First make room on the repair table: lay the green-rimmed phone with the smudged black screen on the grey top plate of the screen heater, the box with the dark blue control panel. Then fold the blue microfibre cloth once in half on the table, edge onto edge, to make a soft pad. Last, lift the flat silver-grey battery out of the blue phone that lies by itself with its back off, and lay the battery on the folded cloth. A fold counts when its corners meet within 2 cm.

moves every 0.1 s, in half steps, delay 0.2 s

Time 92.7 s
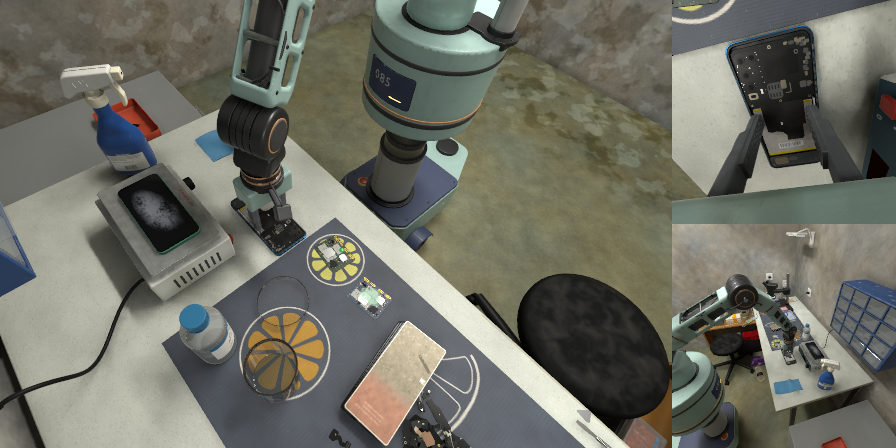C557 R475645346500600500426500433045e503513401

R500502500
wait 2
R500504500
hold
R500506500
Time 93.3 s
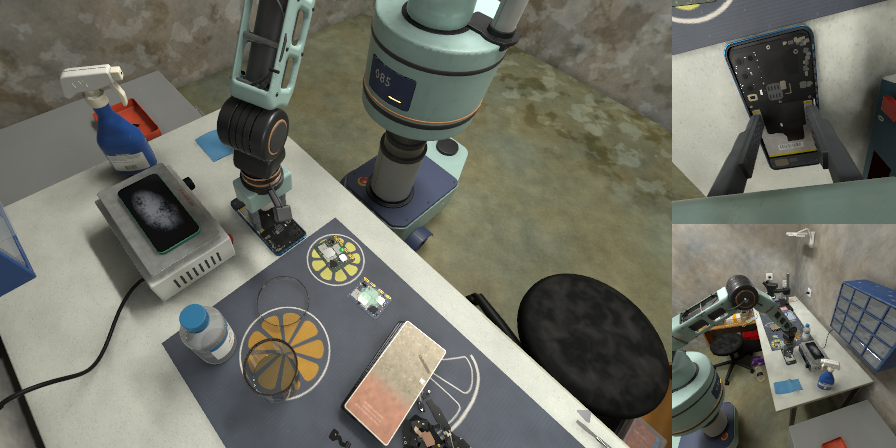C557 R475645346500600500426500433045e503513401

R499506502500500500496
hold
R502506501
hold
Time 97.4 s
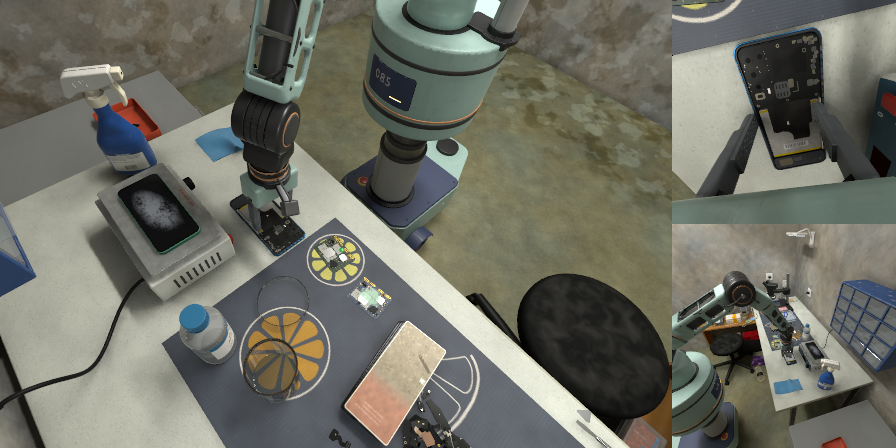C557 R476645347495600495427493433058e506510401

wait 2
R502502501
R502500501499500502500
R502498501497500501500
R502498501497500503500
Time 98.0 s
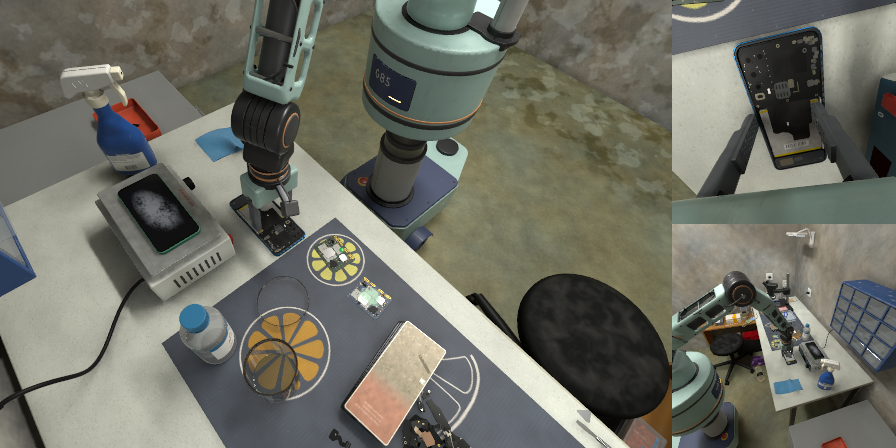C557 R476645347495600495427493432057e506510401

R500496500494500504500
hold
R500496500497500503500
hold
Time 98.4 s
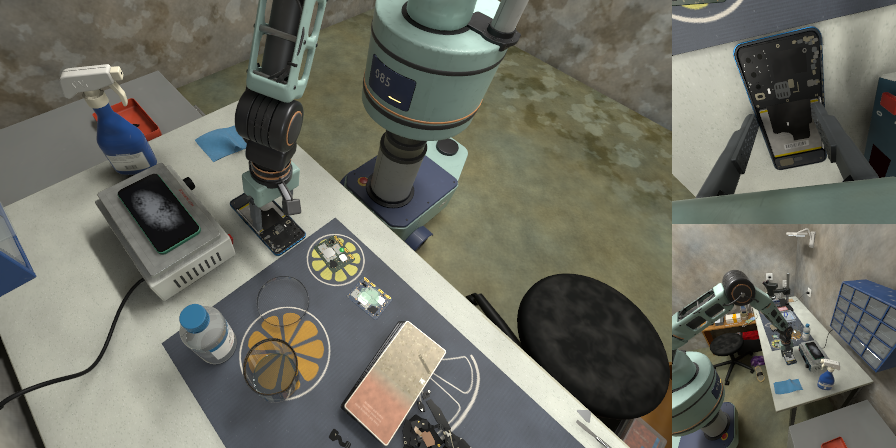C557 R476645347493599493427490433058e507509401

hold
R500498500
hold
hold
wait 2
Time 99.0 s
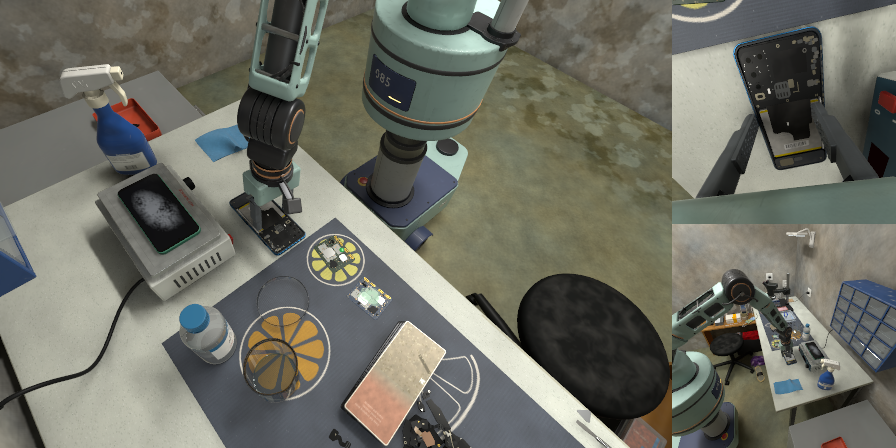C557 R476645347492599493427489433058e507508401

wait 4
R500498500503500499500
hold
R500500500
R502500501501500498500
R501498503501500498504
hold
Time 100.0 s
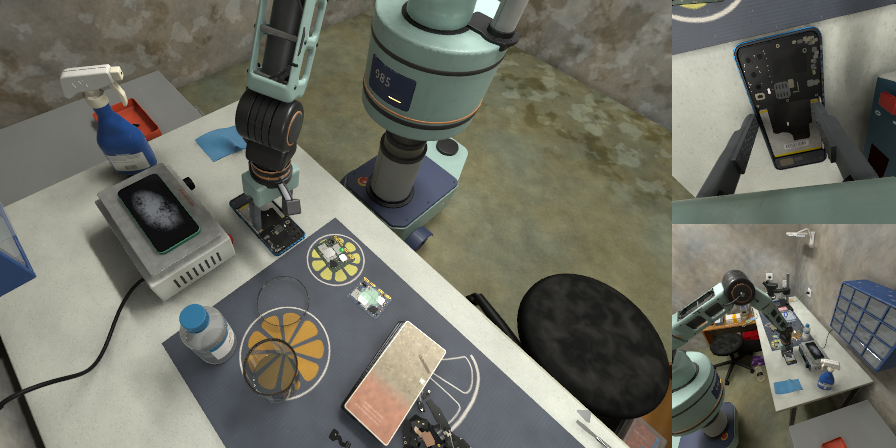C557 R476645347493600494427491433058e507509401

hold
R501498503
R502496501
R500492500
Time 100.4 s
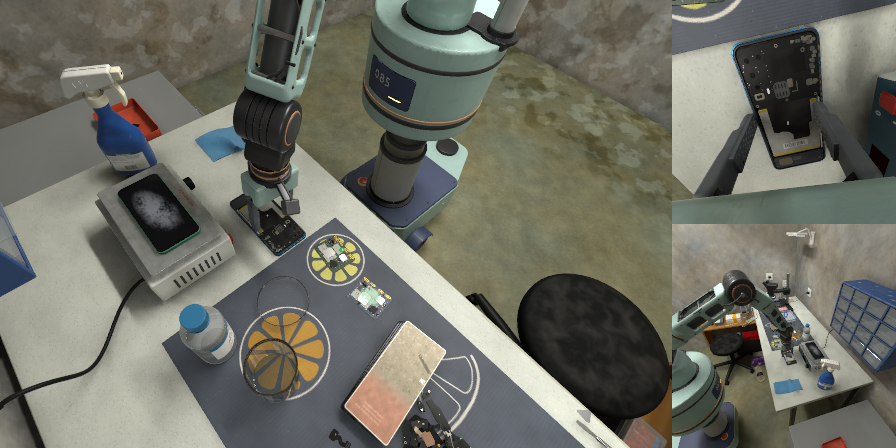C557 R477644347494600494427491432062e507509401

R497492501
R494490500503500497500
R492492499507502492484
R491496497509502491500
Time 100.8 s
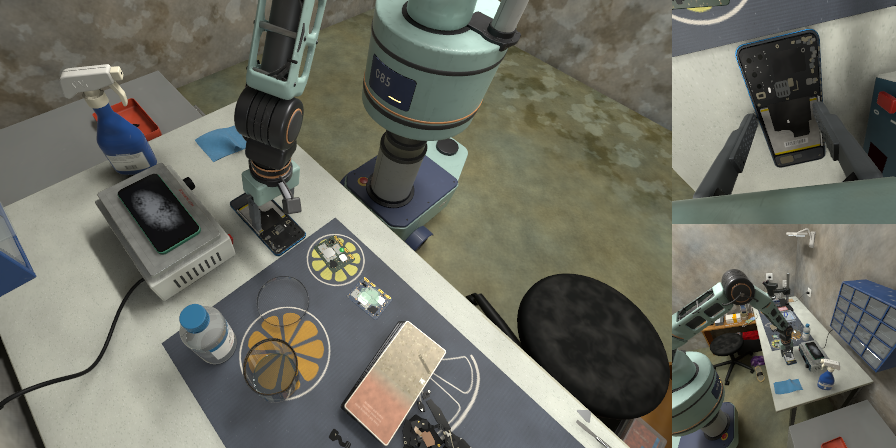C557 R476643347494600495427492432062e507508402

R493500496509502491500
R497506497
R501510498503500497500
R500508500
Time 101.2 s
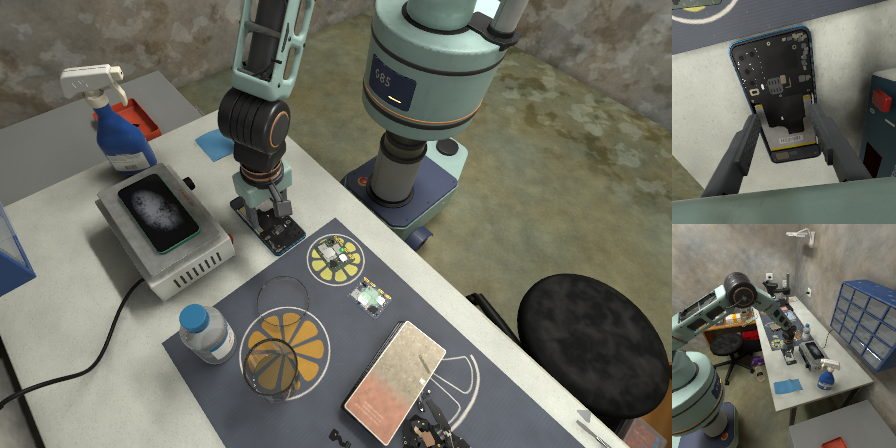C557 R475643346499600500426499433046e504512402

hold
R500502500
hold
hold
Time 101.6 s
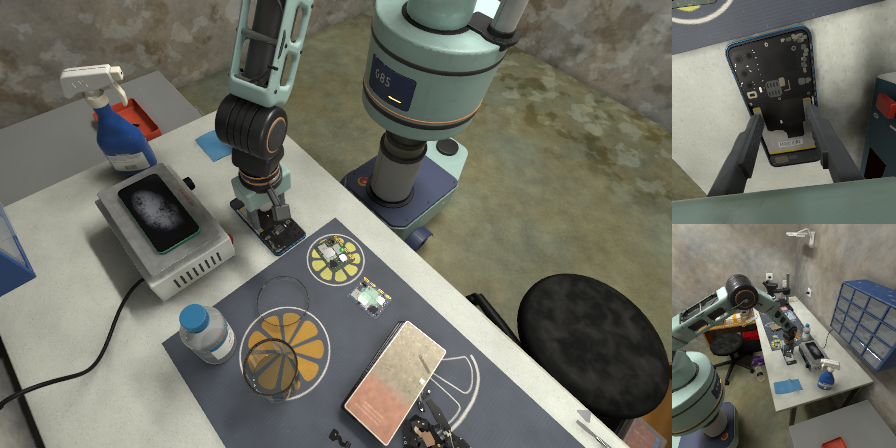C557 R475644346500600500426500433046e503513401

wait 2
R503500499500498500500
R503502499
R503504499
R500504500
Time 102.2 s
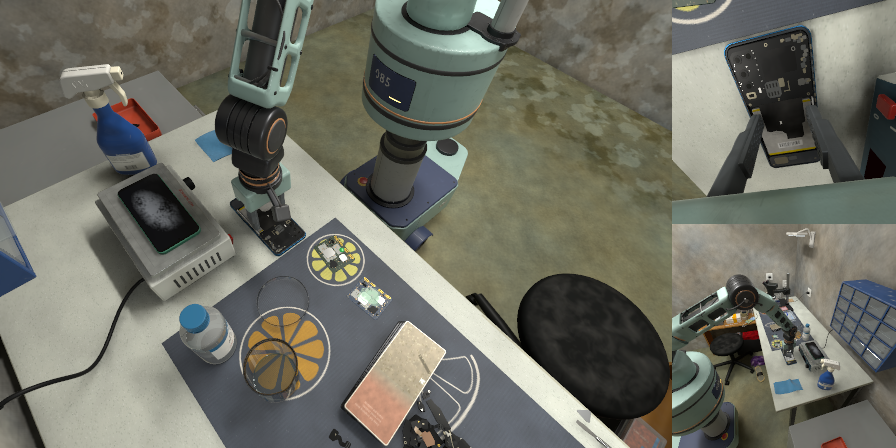C557 R475645346500600500426500433046e503513401

R500506500
R502502501
R503502499
hold
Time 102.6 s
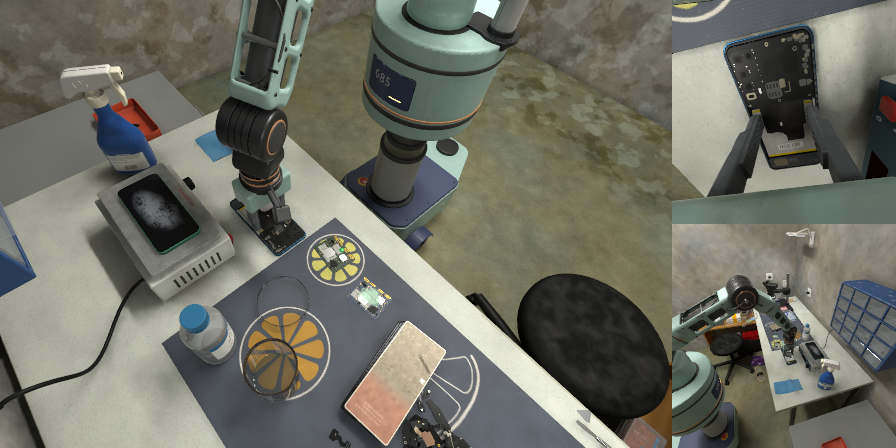C557 R475645346500600500426500432045e503514401

hold
R500502500
R499502502
hold
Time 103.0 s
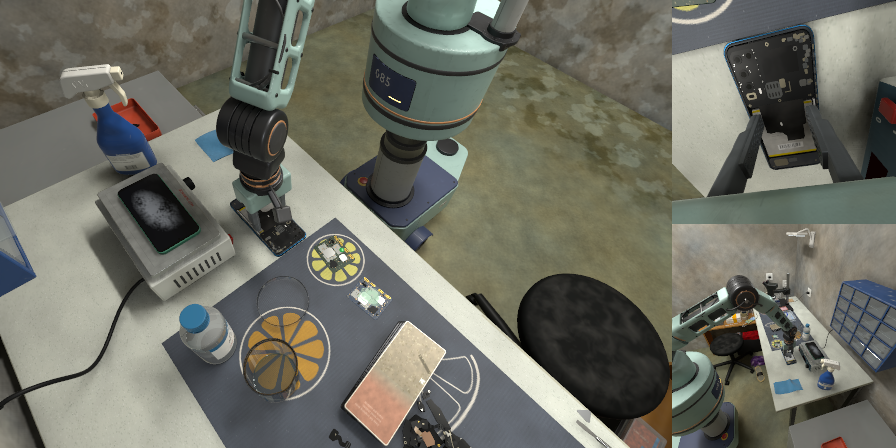C557 R475645346500600500426500432045e503514401

R499502502500500500493
hold
hold
R500502500500500500504
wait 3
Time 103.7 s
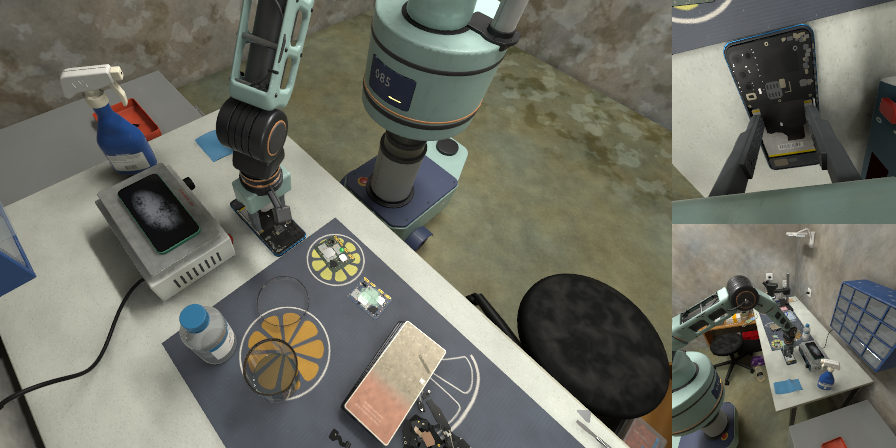C557 R475645346500600500426500432044e503514401

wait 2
R500500500
R500498500
R500494500
R499492502
R502486501
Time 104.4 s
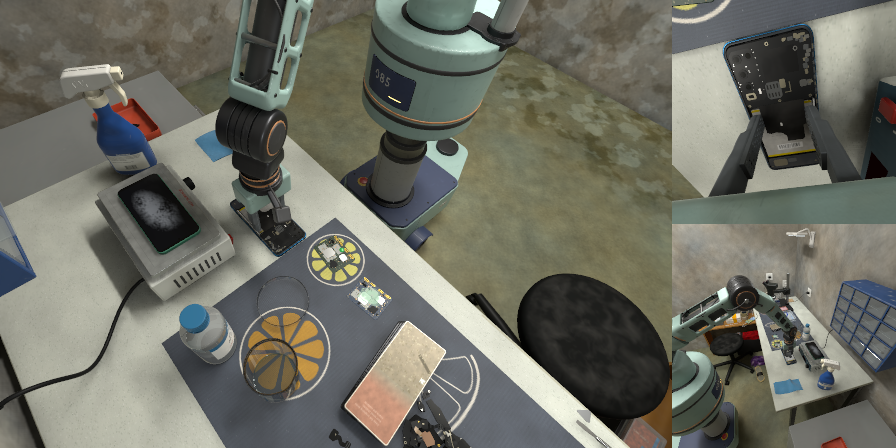C557 R475645346500600500427500432044e503514401

R500486500
R498486499
R499486502
R499490502
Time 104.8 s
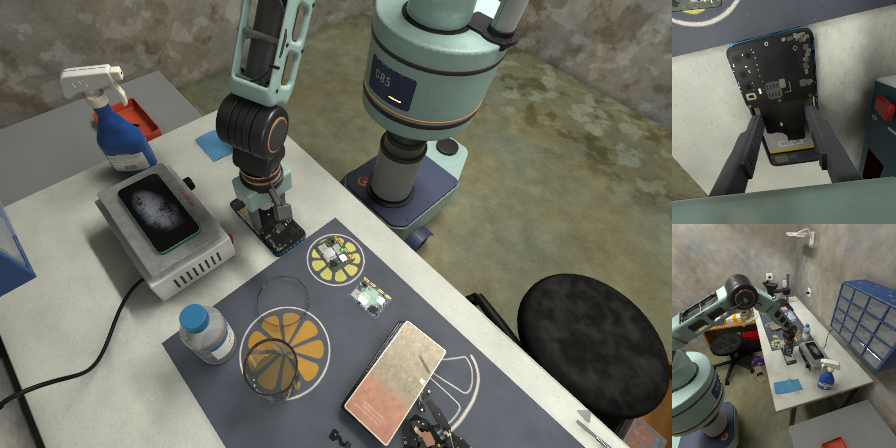C557 R475643346500600500427500432044e504512402

hold
hold
R503498499
hold
hold
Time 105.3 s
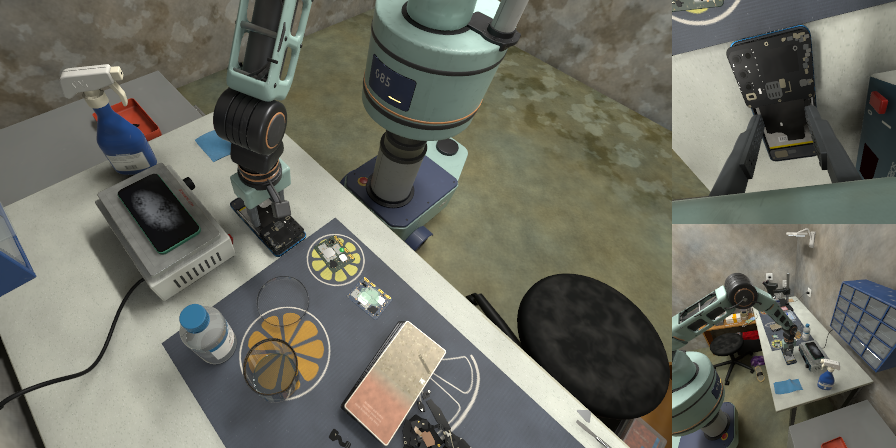C557 R475642346500600500426500432044e503511402

hold
R512500515
R528500530
R548500554
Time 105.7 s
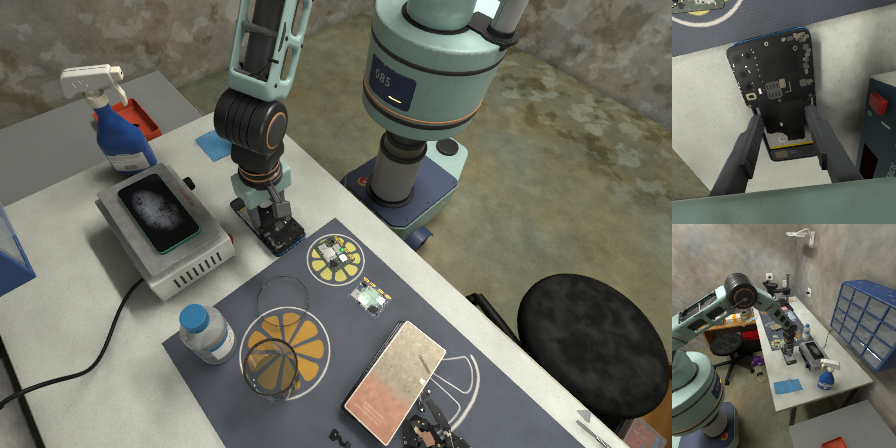C557 R475642346500600500426500432044e504511402

R560502566500498500500
R563506571
R558512566
R541520543
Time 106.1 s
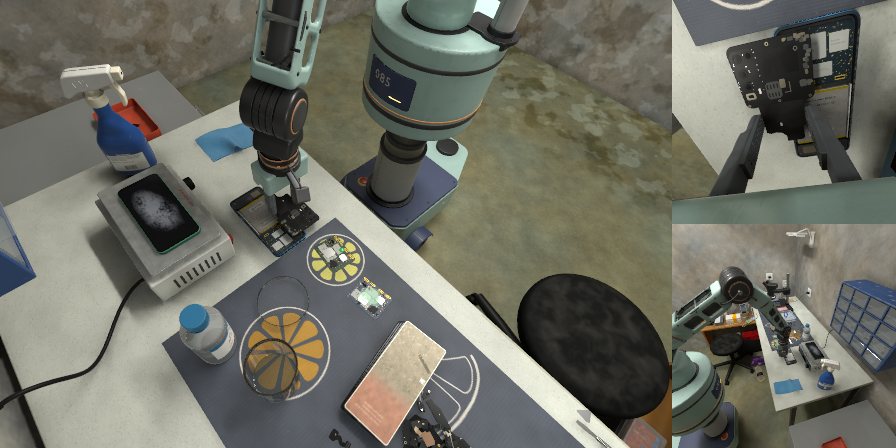C557 R485643356500600500427500432044e507504405

R522526522
R506520506
hold
hold
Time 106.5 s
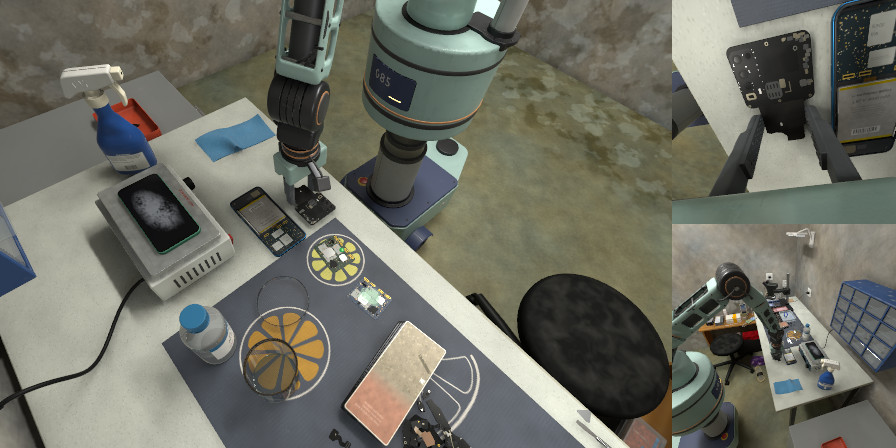C557 R490647362500600500427500432044e508503404

R500498500500500500510
R500500500500500500504
hold
hold
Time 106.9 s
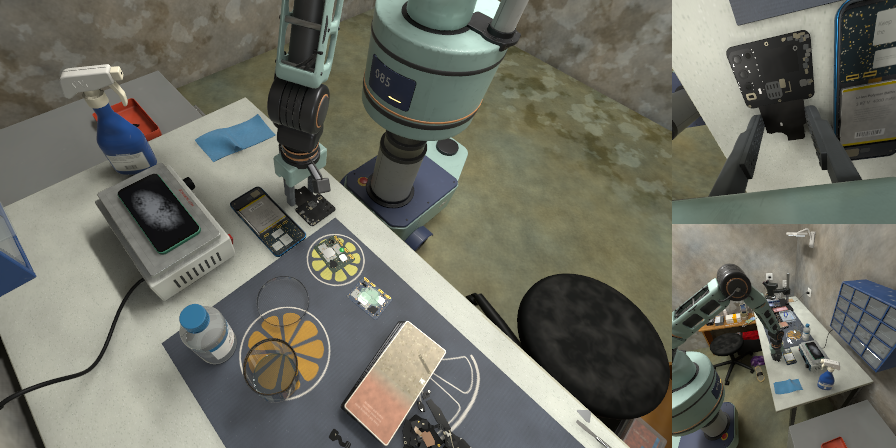C557 R490647362500600500427500432044e508504404

hold
R500498500
R500498500
R501496498
